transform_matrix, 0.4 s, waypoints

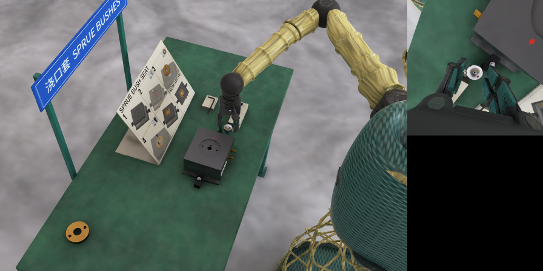R 627 -260 73, 0 0 -100, 96 28 0, 45. Camera 392 901 1477, 17 -60 -78, -95 -31 2
matrix: -0.281 0.960 -0.005 0.627 0.960 0.281 0.000 -0.260 0.001 -0.004 -1.000 0.073; gripper: 0.045

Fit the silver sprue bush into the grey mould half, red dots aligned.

matrix: -0.280 0.960 -0.003 0.627 0.960 0.280 0.001 -0.261 0.001 -0.002 -1.000 0.065; gripper: 0.046
